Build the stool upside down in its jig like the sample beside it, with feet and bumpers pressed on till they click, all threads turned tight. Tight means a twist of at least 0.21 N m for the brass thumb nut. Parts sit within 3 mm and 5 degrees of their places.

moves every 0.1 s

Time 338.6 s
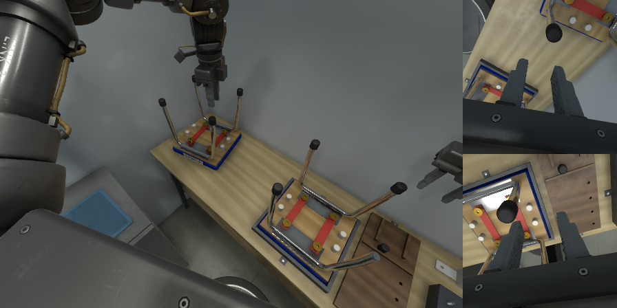C549 R621603307500600500569500427040e641518252 L482590383501600500534500594029e436508341

B500500431
R500500498 L500500499 B500500429
B500500431
L499500500 B500500438
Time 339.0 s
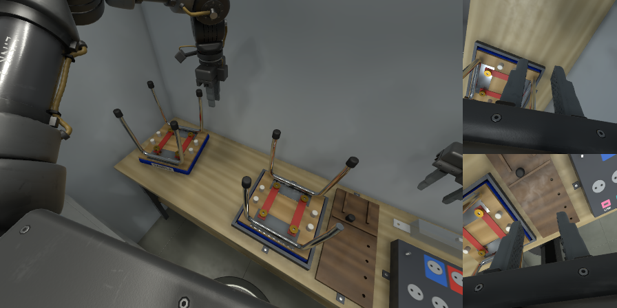C549 R620604307500600500569500427040e641518252 L482590383500600500534500594029e436508342

B500500449
R499499501 L499500500 B500500461
B500500477
L496500500
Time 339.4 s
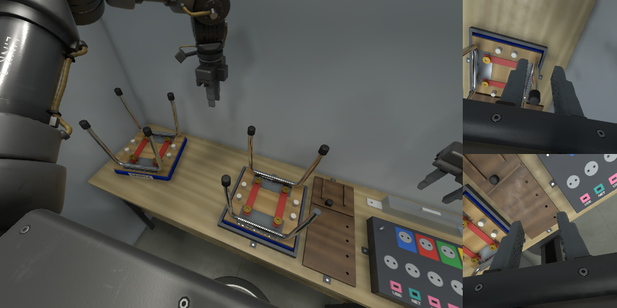C549 R620604307500600501569501427040e640518252 L482590383500600500534500594029e435508342

R497499502
hold
hold
L501500500
